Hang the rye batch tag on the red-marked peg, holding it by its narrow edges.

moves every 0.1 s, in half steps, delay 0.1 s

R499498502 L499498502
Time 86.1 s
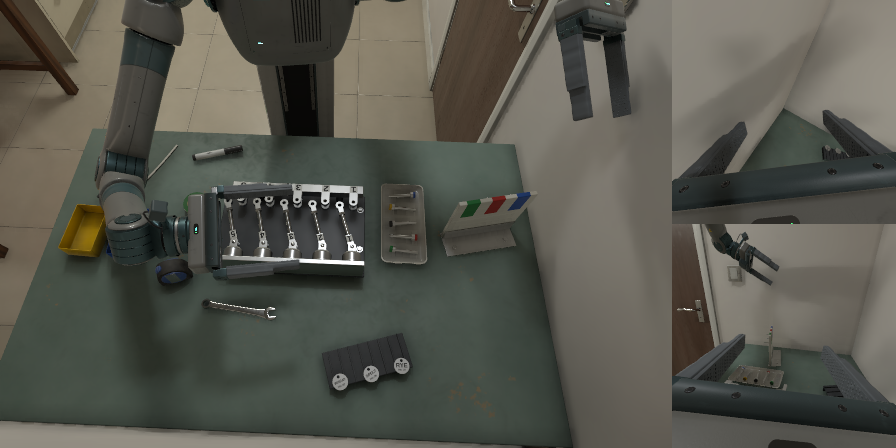C563 R484657330599507514513511401128e377695382 L606621360518550415419459458128e533528424

B497496496
B490487486
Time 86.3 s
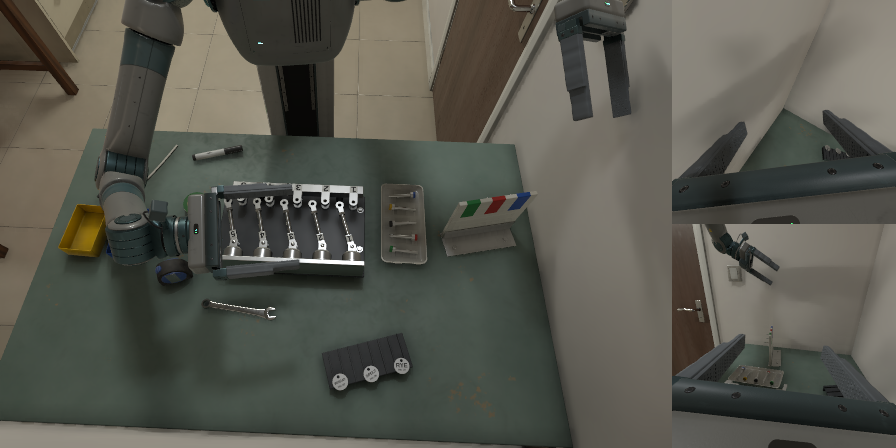C563 R483657330599507513513511401128e376695383 L605622360518550415419459459128e532528424

B481476473
B472466462
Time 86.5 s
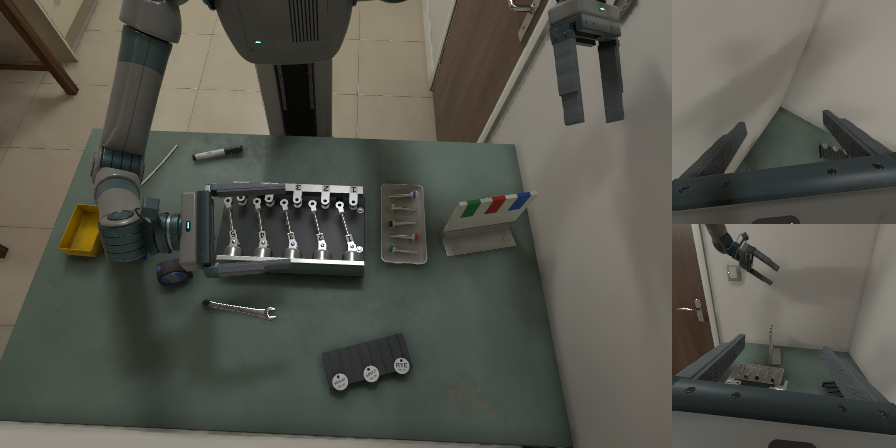C563 R477658331599508511510511401128e373695385 L600623358515550415418458461128e530528424

B465458454
B462455450
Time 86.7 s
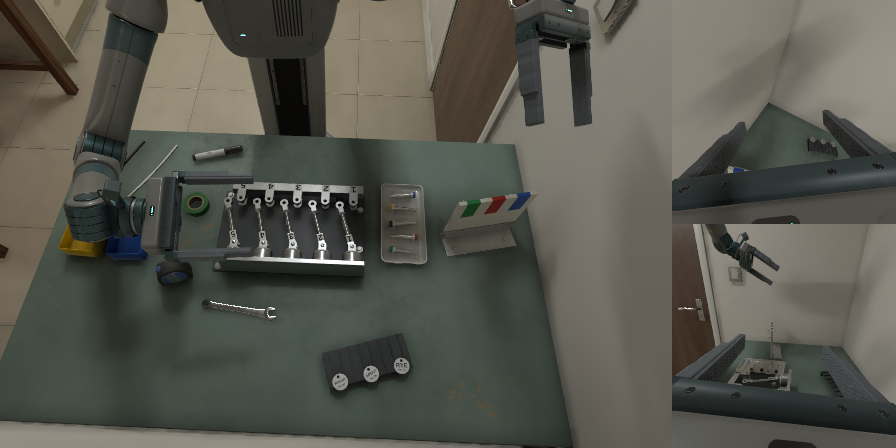C563 R453657340600507503502511401128e352695403 L577621356509550414415459467128e511528429

B463456450
B468461455
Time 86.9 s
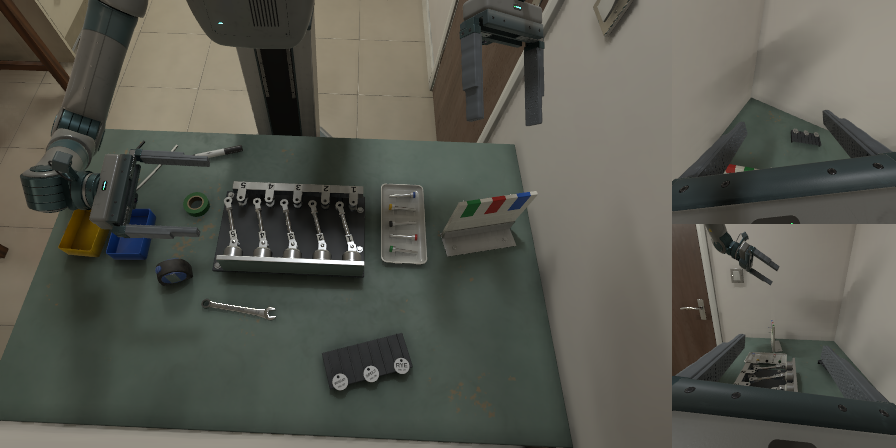C563 R436657347600507497497511401128e344695412 L561621357504550413413459472128e504528431

B475469464
L510504497 B483480476
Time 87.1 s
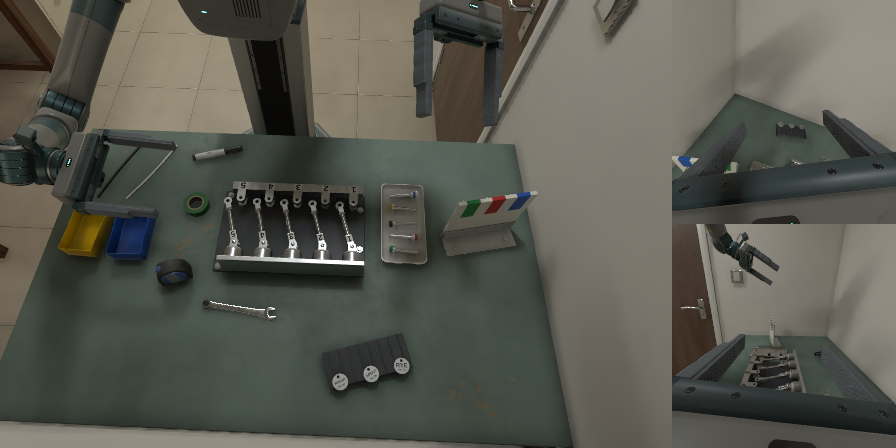C563 R416657357599507490489511401128e326695432 L542621357498550413411459479128e487529436

R510500497 B493491489
hold
